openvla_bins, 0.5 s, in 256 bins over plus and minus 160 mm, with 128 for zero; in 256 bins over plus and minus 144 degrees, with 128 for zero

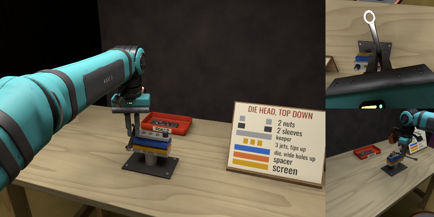R -93 74 738, 2 93 37, -100 0 4, 13. Base. Camera 519, 0 -93 -38

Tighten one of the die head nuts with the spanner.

128 133 130 128 128 128 1 128 128 128
